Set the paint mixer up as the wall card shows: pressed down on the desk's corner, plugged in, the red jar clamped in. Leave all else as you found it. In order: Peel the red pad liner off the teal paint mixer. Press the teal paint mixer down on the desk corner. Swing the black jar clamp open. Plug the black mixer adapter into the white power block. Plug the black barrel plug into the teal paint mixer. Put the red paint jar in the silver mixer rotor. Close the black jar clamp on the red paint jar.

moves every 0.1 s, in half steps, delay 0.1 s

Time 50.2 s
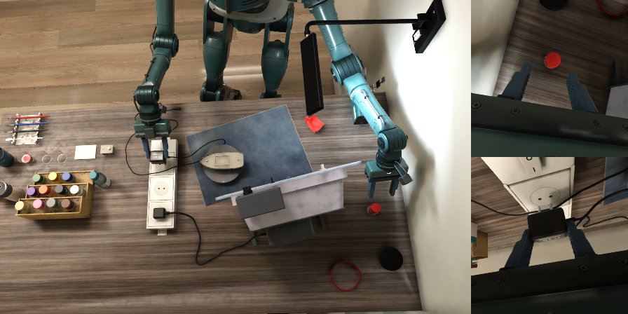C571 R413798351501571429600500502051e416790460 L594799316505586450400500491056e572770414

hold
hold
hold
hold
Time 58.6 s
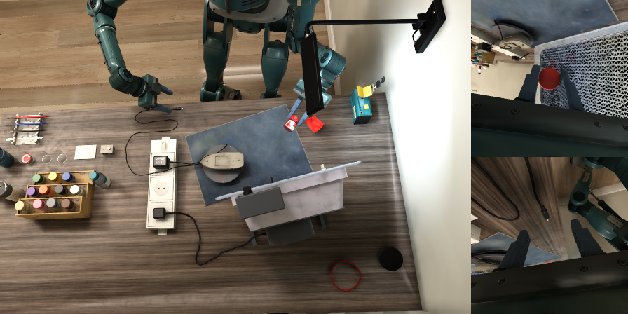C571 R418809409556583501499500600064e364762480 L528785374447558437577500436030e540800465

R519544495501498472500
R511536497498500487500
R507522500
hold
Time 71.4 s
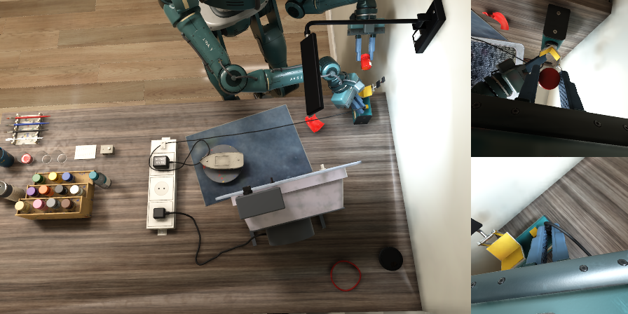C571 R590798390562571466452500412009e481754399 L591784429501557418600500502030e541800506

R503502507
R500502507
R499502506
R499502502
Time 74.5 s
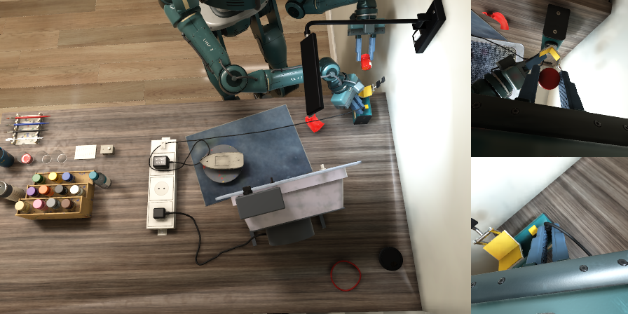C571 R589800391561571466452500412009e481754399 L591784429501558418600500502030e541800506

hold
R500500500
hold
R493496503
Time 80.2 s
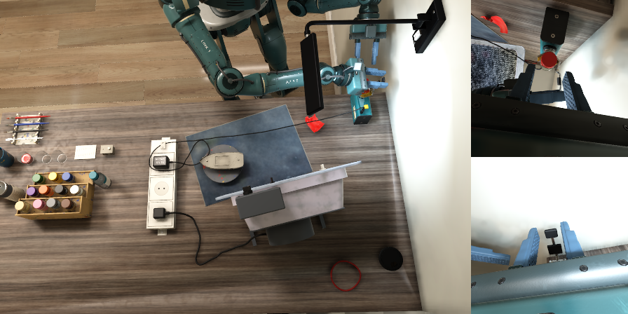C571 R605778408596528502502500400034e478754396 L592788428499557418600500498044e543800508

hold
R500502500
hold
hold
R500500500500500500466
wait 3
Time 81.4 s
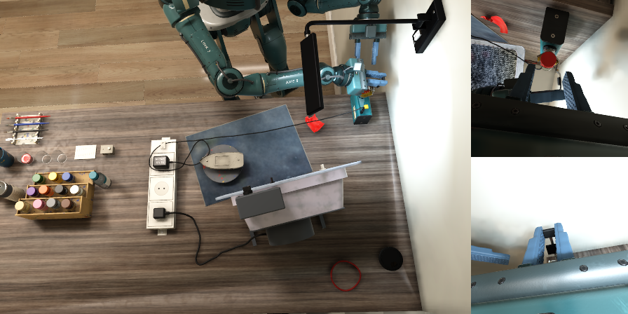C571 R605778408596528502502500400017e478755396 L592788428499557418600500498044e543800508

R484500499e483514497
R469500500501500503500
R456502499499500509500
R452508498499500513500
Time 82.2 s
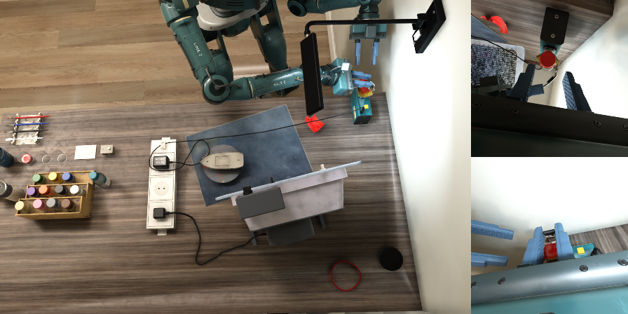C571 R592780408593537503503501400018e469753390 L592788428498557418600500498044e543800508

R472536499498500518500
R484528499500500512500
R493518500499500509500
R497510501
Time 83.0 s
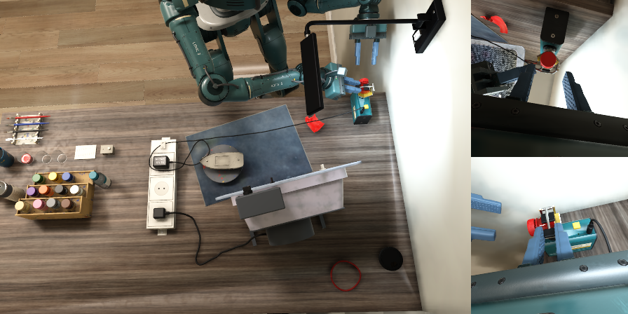C571 R586789407587549502502500400017e467749388 L592788428499557418600500498044e543800508

hold
hold
hold
R484492499
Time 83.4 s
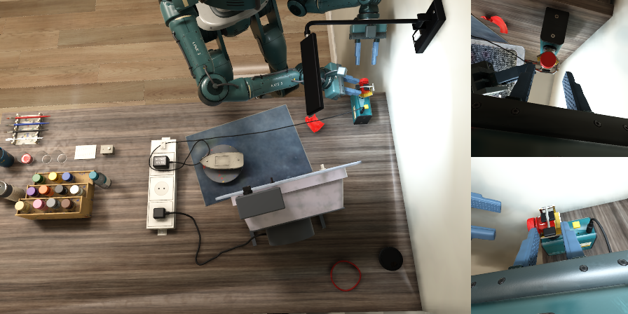C571 R586789408587549502502500400034e467749387 L592788428499557418600500498044e543800508

R456476499e458496481
R434472497e438494475
R424478498e429494477
R421484498e424496481
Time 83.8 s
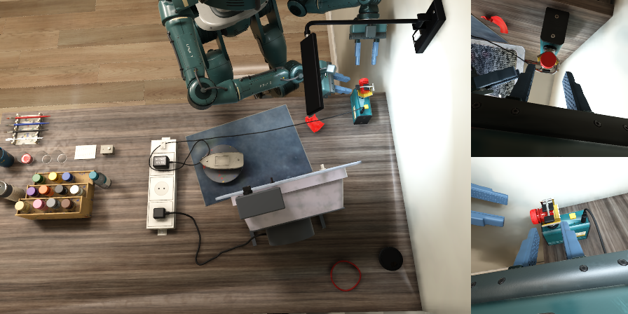C571 R575785407587550502502500400034e459748384 L592788428498557418600500498044e543800508

R420490500502500501500e421500487
R442494499
R475498499
hold
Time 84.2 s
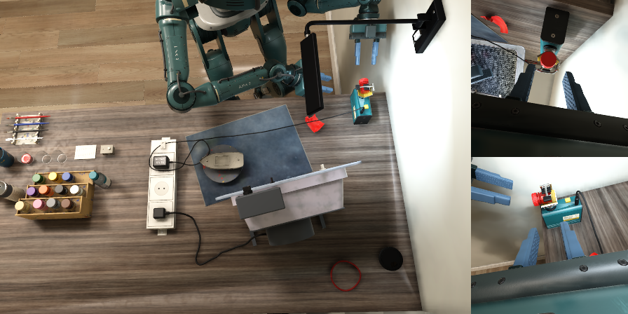C571 R561783407587550502502500400034e443748381 L592788428499557418600500498044e543800508

hold
hold
hold
hold
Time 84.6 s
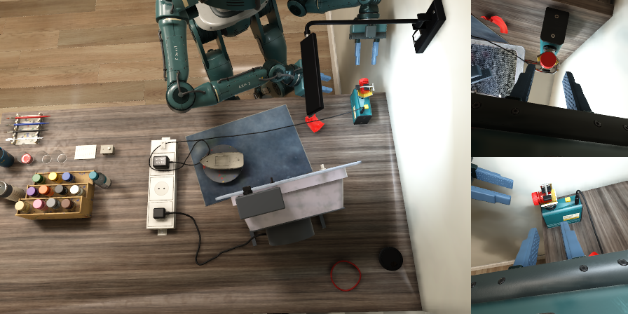C571 R561783407587550502502500400034e443747381 L592788428499557418600500498044e543800508

hold
hold
hold
hold
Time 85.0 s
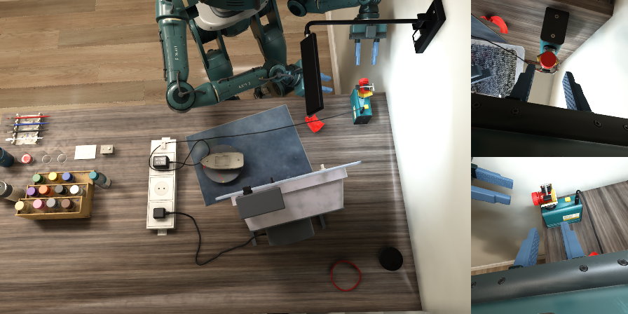C571 R561783407587550502502500400034e443747381 L592788428499557418600500498044e543800508

done
